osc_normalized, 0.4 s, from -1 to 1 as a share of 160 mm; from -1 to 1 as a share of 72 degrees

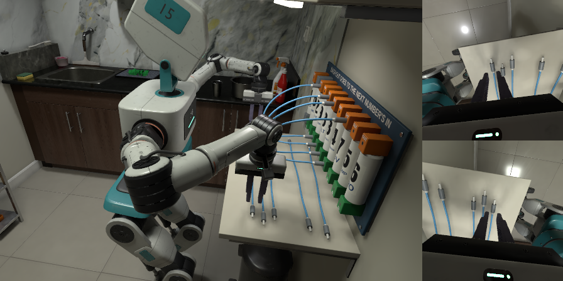R 391 -233 54, 1 20 -98, -100 1 -1, 23. L 391 255 57, 0 -20 -98, 100 -2 1, 23. Base. Camera 326 -859 582, -10 87 -48, 99 14 4

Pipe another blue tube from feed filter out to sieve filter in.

[0.001, -0.006, -0.016, 0.007, 0.002, -0.009, 0.64, 0.008, 0.011, -0.029, -0.004, 0.006, 0.007, 0.64, 0.000, 0.000, 0.000]
